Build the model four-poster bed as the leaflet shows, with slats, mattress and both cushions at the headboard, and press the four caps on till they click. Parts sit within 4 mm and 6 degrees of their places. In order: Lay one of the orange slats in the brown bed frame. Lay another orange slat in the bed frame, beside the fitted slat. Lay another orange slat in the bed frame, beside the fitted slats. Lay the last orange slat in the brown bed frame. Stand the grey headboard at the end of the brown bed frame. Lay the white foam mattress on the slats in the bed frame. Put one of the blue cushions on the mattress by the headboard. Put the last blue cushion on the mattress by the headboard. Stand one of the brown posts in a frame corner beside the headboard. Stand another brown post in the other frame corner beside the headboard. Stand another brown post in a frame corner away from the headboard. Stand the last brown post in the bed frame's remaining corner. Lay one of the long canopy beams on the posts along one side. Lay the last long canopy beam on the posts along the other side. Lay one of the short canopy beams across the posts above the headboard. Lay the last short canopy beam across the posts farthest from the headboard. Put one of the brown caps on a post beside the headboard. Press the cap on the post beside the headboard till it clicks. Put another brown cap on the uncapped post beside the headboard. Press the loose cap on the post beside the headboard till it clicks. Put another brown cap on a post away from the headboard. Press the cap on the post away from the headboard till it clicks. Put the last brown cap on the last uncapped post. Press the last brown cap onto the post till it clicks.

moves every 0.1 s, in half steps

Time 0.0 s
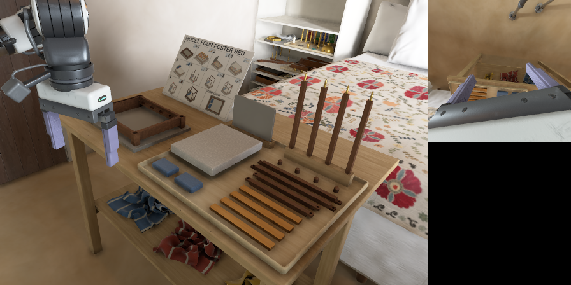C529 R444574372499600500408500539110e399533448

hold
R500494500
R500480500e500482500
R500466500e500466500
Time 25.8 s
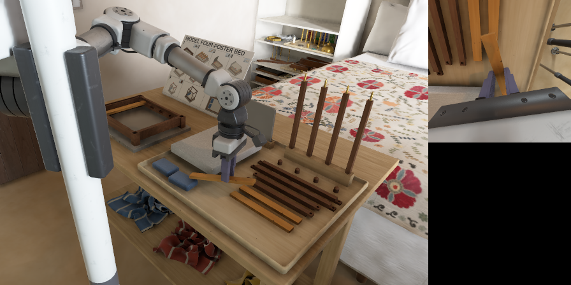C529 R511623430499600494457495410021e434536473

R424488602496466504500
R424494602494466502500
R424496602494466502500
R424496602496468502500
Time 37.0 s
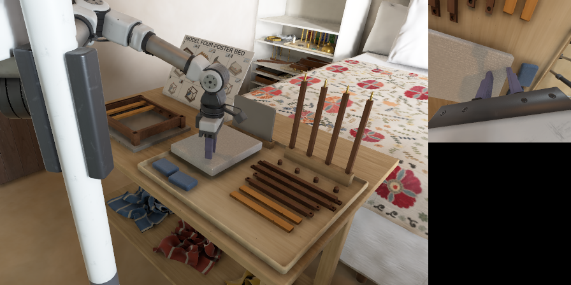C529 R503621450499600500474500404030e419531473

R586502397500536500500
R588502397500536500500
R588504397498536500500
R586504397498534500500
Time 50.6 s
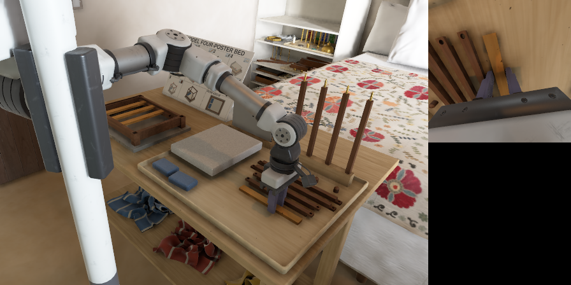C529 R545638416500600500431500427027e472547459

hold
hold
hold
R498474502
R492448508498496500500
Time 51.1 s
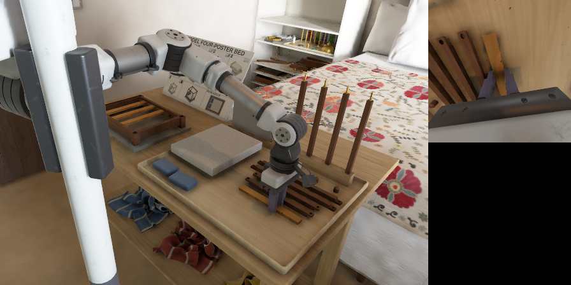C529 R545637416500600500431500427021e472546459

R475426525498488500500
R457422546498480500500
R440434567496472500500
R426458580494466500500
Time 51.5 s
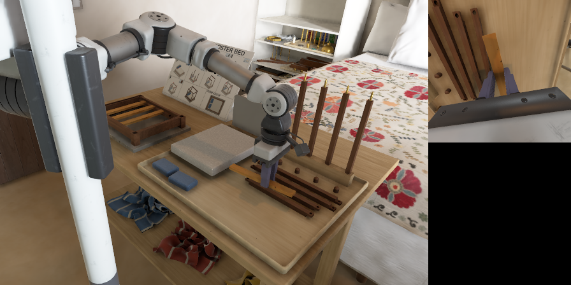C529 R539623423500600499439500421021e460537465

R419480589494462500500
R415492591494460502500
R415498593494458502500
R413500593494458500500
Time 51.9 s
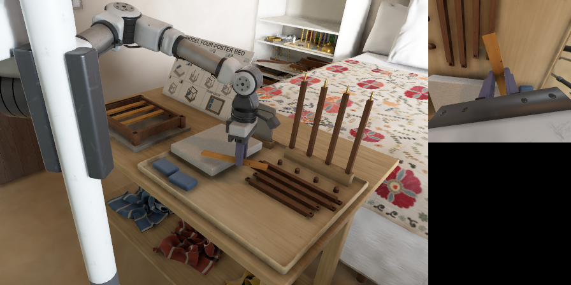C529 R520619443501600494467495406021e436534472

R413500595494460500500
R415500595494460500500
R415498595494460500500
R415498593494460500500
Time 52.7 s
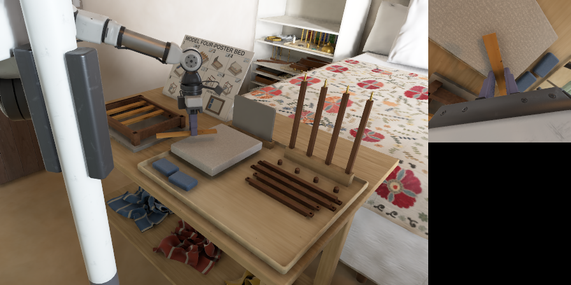C529 R485618482507599488524486404021e396534469

R415500595494460500500
R415500595494460500500
R415500595494460500500
R415500593494460500500
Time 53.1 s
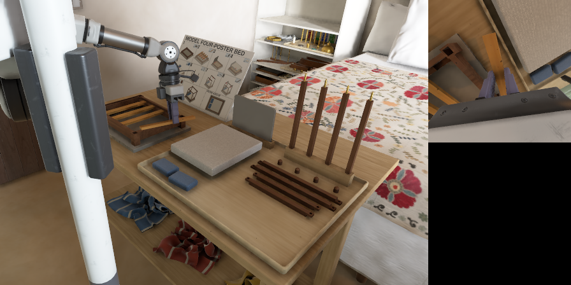C529 R469618499510598485548482414021e386536466

R419502591496462500500
R426506582496464500500
R449512557498476500500
R474518532498486500500
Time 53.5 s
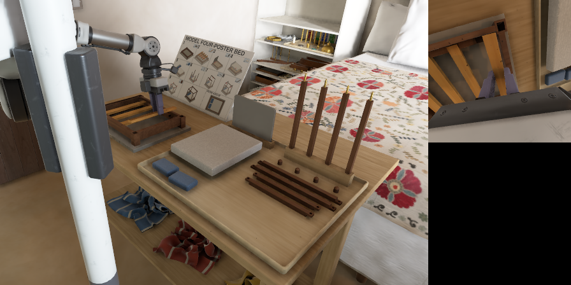C529 R452620517514598485569479431021e382539464

R491518513
R498514504
R500508500
hold
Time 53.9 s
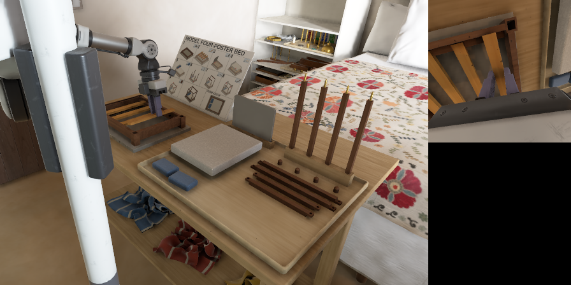C529 R451623519515598485571479433021e382541465

hold
hold
R500504498
R500508498
R500514498
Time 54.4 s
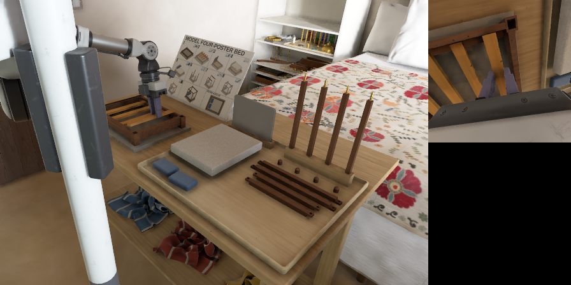C529 R451624519514598485571479433021e382541465

R502518500
R502520500
R500518502
R496512504
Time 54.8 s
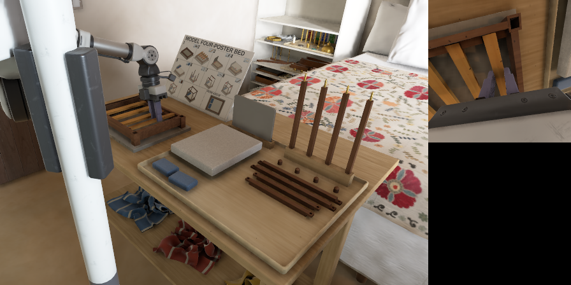C529 R451627519515598485571479433021e383543465

R494506506502500502500
R494504504509500510500
R498506502517500517500
R500508500521500521500
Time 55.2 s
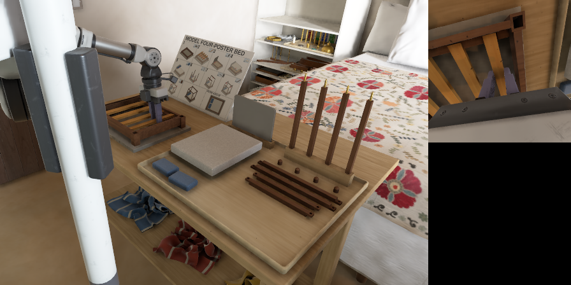C529 R450629519509599490572487432021e384541465

R500508498519500519500
R500504498513500511500
hold
hold
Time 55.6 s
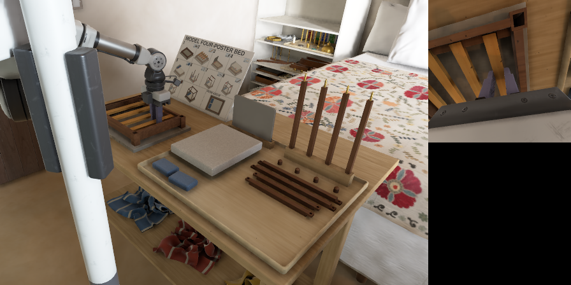C529 R450630519499600500573500431021e386537466

hold
hold
R502500500500500500500
R502502500
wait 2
R502502500500500500510
R502502500500500500509
hold
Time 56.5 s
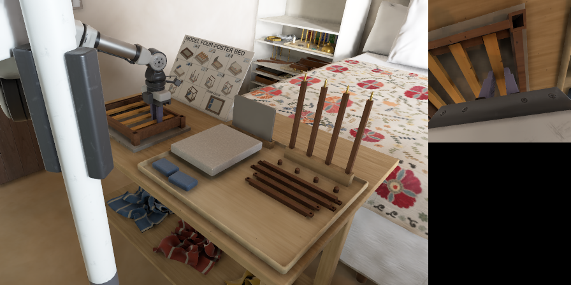C529 R451630519499600500572500431021e386537466

R500502500
hold
hold
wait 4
R498498500
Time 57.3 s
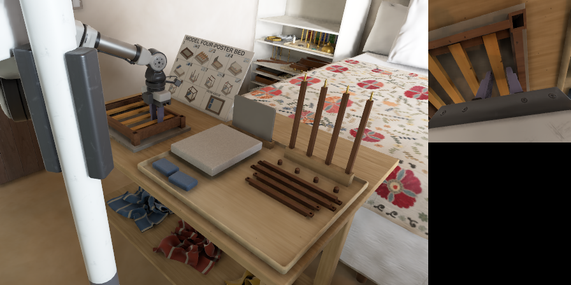C529 R451630519499600500572500431030e386537466

hold
hold
hold
R504474500
R512450499500506500500
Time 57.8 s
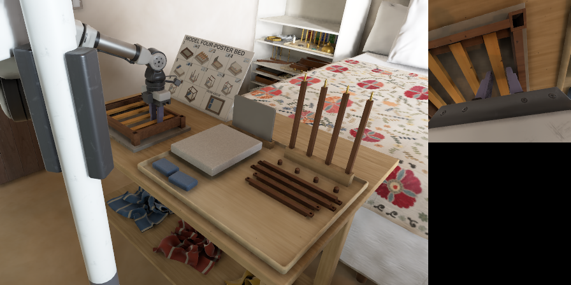C529 R451628519499600500573500431030e386536466

R540434496500520500500
R574436492500536500520
R602442490500550502500
R616450490500558502500
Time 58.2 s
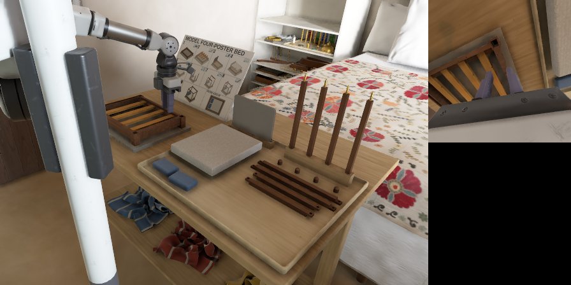C529 R464615518499600500555501416032e393530468

R621454487498562500500
R621454487498562500500
R621454487500560500500
R621454487500560500500
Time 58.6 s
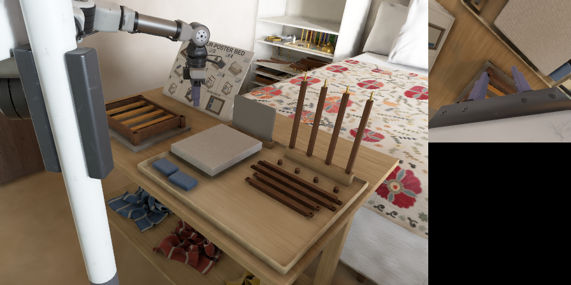C529 R489605516499600500514500401050e412530472

R621456487500560500500
R621462487500562500500
R625470487500562498500
R627480487500562498500
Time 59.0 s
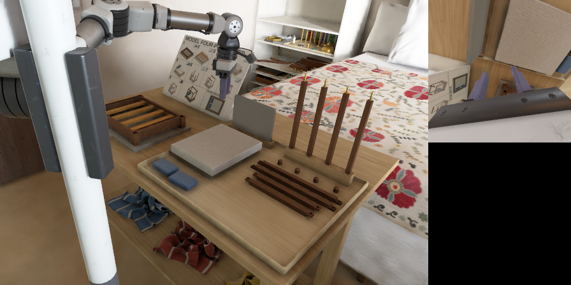C529 R514597513499600499470499405050e435531472

R623488487502562500500
R615496488502560500500
R586504491500544500500
R552510495500526500500
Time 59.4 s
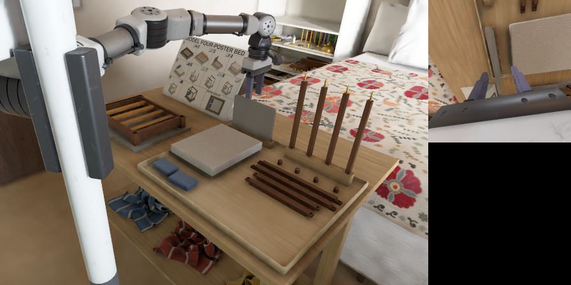C529 R536596511499600499437499422050e460536465

R522512501502512498500
R508510502
hold
R500502500
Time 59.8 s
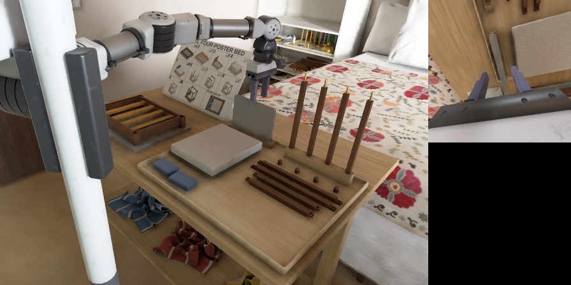C529 R540598511500600500431500428050e463537464

hold
R500500500
R500504500
R500522500
R500542502
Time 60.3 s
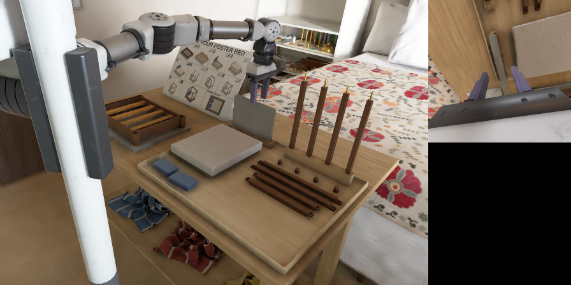C529 R540601510500600500431500428050e463538464

R500550502
R500548502
R500536500500500502500
R500526500
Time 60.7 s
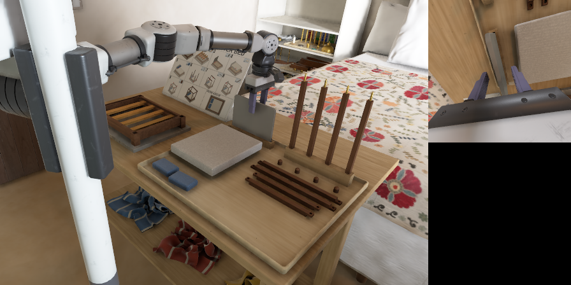C529 R540609511499600500431499427050e463543464

R500512500500500500500
hold
hold
R500500498500500500460
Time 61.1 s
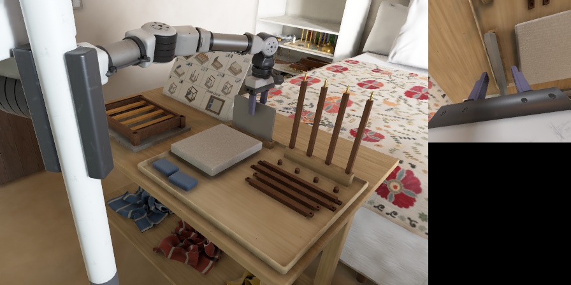C529 R540611511499600500431499427050e463544464

R500500498500500500460
R500500500500500500460
hold
R500500500500500500460
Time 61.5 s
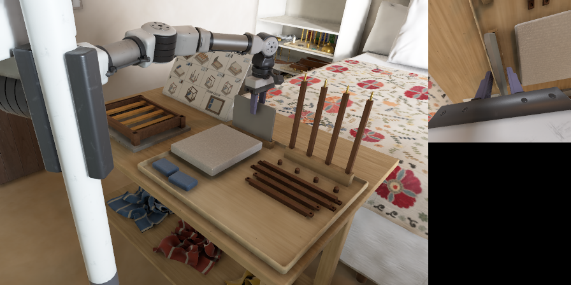C529 R540611511499600500431499427031e463544464

R500500500500500500469
hold
hold
hold
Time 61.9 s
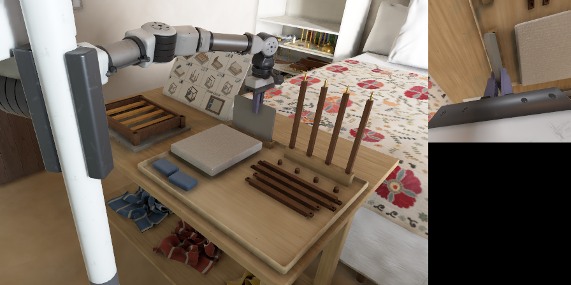C529 R540611511499600500431499427008e463544464

hold
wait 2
R500472500
R500442500
R498408500
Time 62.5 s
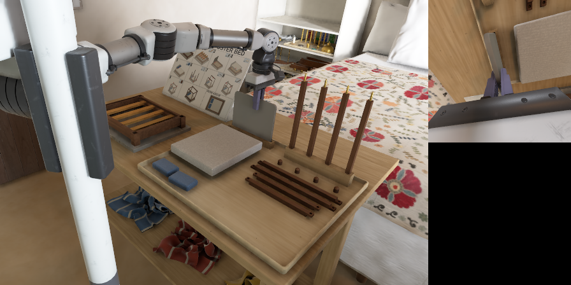C529 R540605511499600500431499427008e463541464

R488394503500496500500
R459400514500486500500
R427422526500474500500
R400448538500466500500
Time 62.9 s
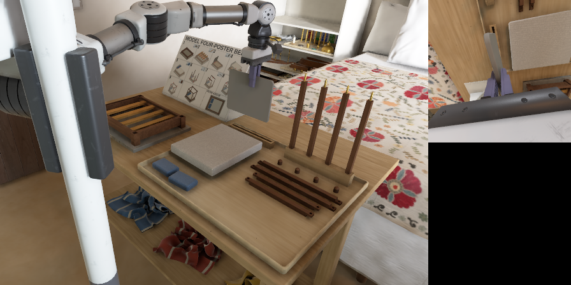C529 R532586513499600500438500421008e456531466

R388468540500462502500
R382486541498460502500
R380496543498458500500
R378502543500458500500
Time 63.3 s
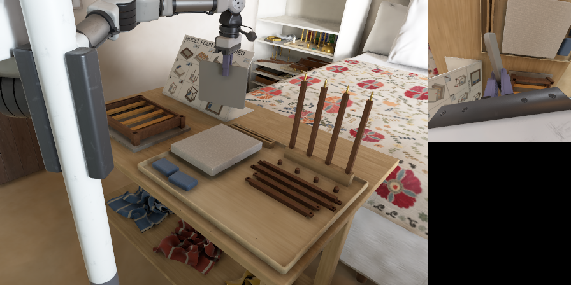C529 R509582522499600500463499407008e435526471

R376504543500458500500
R378504543500460500500
R378504545500460502500
R378504543500458502500
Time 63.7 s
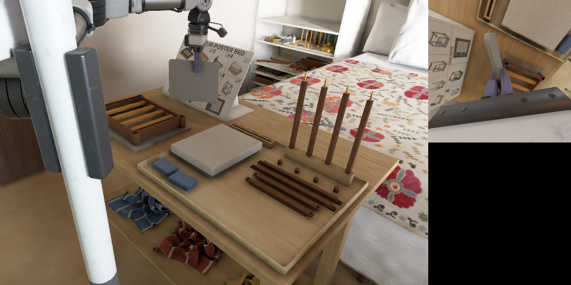C529 R483583531499600500492500400008e416525471

R378504543500458500500
R378504543500458500500
R378504543500458500500
R380506543500460500500
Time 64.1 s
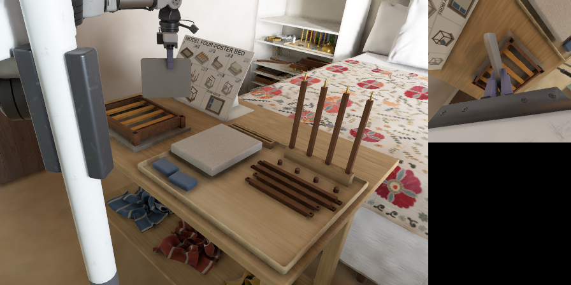C529 R461584538499600499519500402008e402525469

R380504545500460500500e459500488
R378504545500458502500
R378504543500458502500
R378506543500458500500
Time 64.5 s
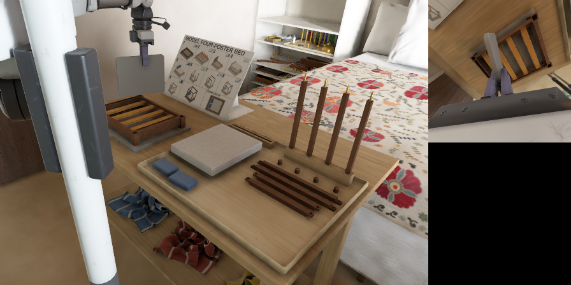C529 R436585547499600499547499412008e395526467

R382506543502460500500
R398518536502466502500
R419532529500472502500
R451540519500484500500
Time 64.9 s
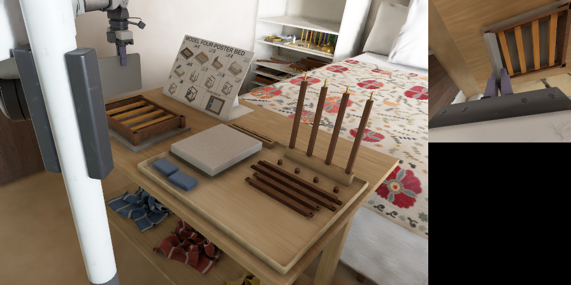C529 R412589556499600499570500429008e393531468

R478538509500492500500
R494526502
R500514500
R500506500
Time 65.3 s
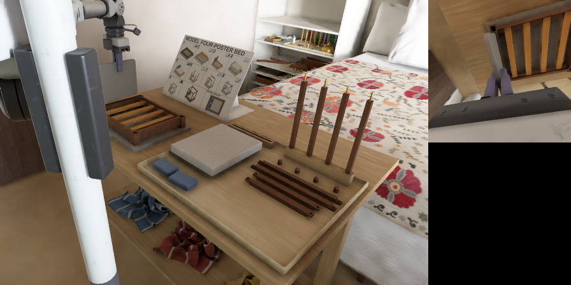C529 R409595557499600499573500431008e393534468

hold
hold
hold
R500506498
R502514498
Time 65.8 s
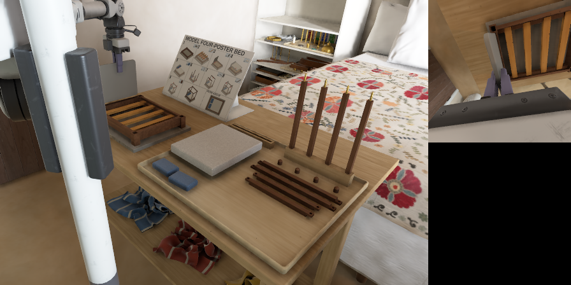C529 R409595557499600499573500431008e393535468

R500520500
R500516500
R500510500
hold
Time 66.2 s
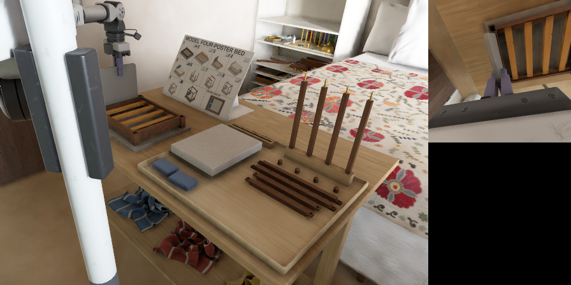C529 R409599557499600499573500431008e392536468

hold
hold
R500514500
R500530500
R498540500
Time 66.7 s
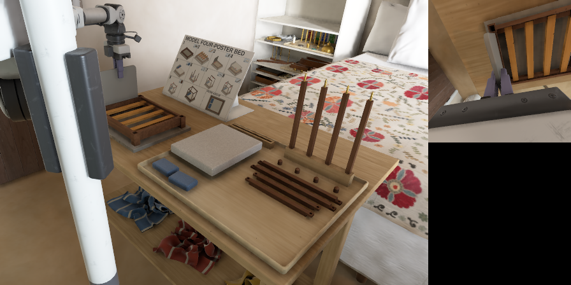C529 R409602557499600499573500431008e392538469

R498538500
R498530500
R500520500
R500508500
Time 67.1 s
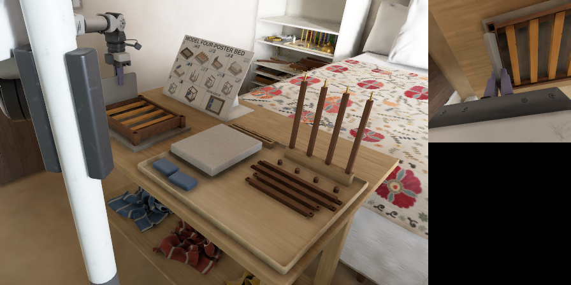C529 R408608557499600499573500431008e392541469

hold
hold
R500500500500500500540
R500500500500500500540
R500500500500500500540
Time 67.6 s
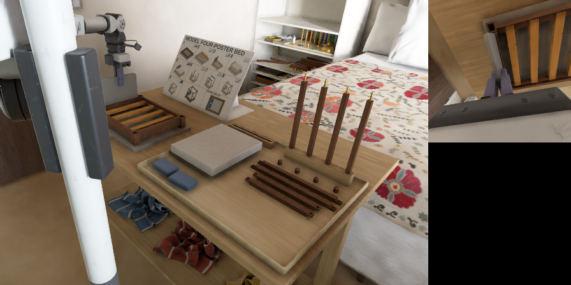C529 R408609557499600499573500431008e392541469

R502500500500500500540
R502500500500500500528
R500500500
hold
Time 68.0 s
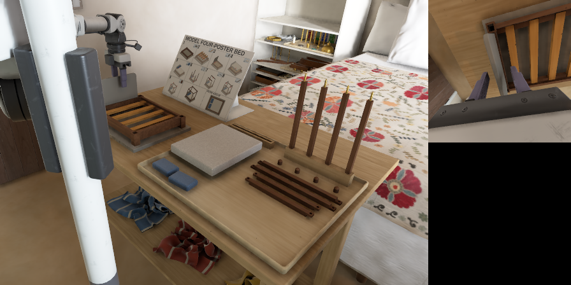C529 R409609557499600499573500431048e392541469

hold
hold
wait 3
R500474500
R502444498
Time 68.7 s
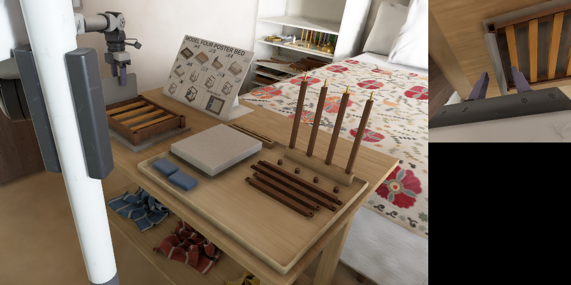C529 R409606557499600499573500431050e392541469

R512422491502500502500
R525422483506500506540
R554452465511500511540
R577488448515500517540
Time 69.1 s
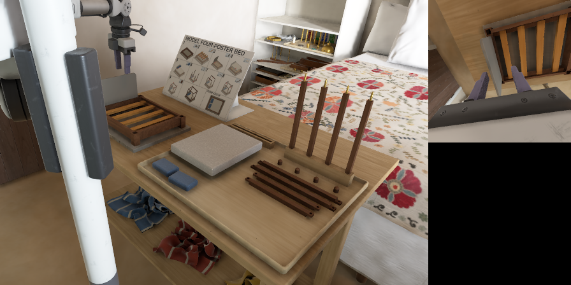C529 R416593552494600505572508431050e388530465

R595510437517500519540
R600514432519500519540
R602514430519500519540
R602516430519500521529e532476506
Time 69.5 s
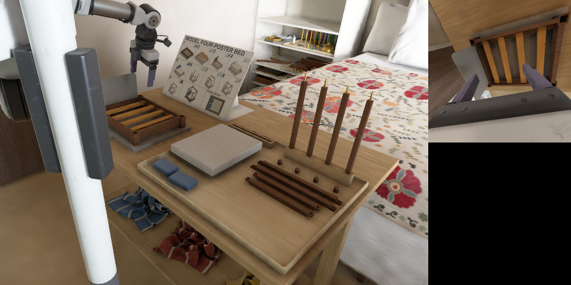C529 R437596538479596519570528434103e387520462

R602514432519500521500e543490514
R602514432519500519500e549510521
R600512432519500519500e563512525
R602512430519500519500e586506525
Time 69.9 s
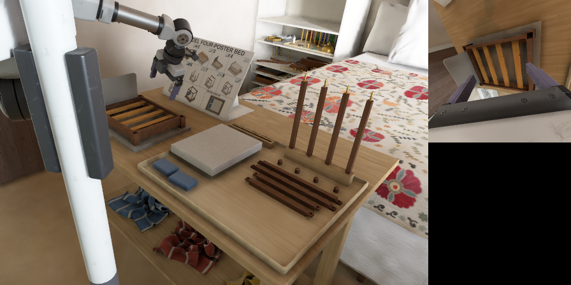C529 R458598524466588532564547439110e397520466

R602512430519500521500
R602512432519500521500
R600512432519500521500
R602512430519500521500
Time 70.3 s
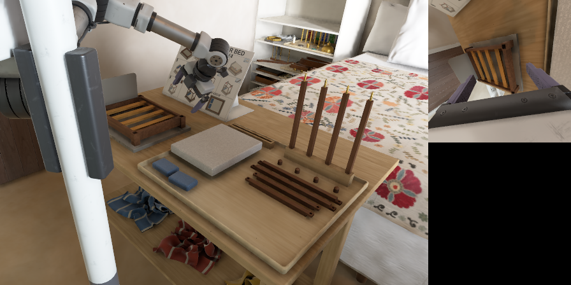C529 R476601512455578542557562446110e420521470

R602510430519500521500e638512492
R602510430519500521500e641518482
R602510430519500521500
R602512430519500519500
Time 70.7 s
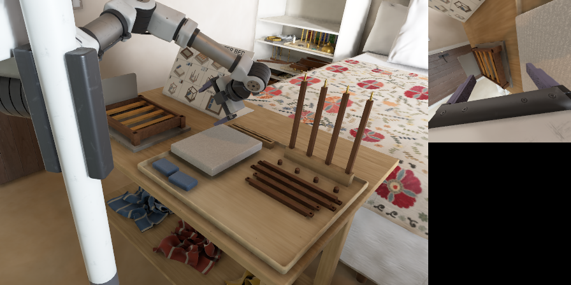C529 R497603497444564552546577456110e449525467

R602510430519500521500e645528442
R604510428521500521500e642528426
R604508428521500521500
R600512430519500519500e627550405
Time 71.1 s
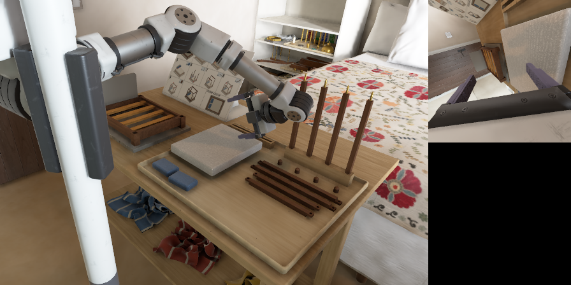C529 R521605481434544561532590470110e478533454

R587526441515502517500e609550402
R568540454513502513500e583556411
R537550474
R514548491
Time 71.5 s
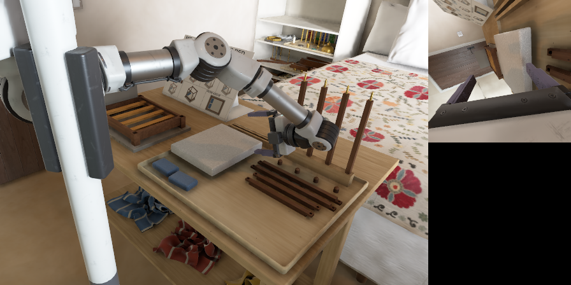C529 R533613473431534564524594477110e496545436

R500534500
R500522500
hold
hold
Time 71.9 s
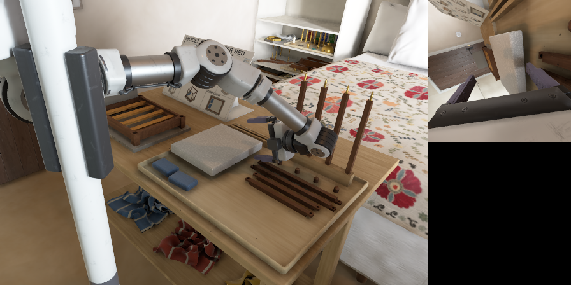C529 R533617473431534564525594476110e497548435

hold
R490518509502500500500
R481532519
R473532526
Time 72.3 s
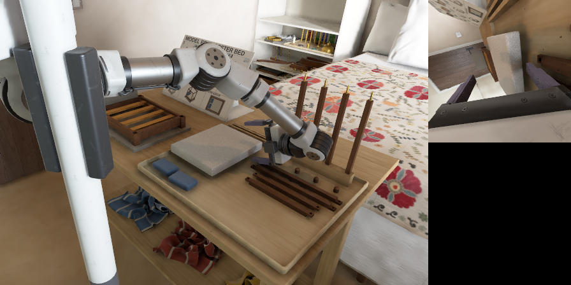C529 R531620474432533565524594477110e496550436

R473516528
R473508526500502500500
R475504523
R483502515
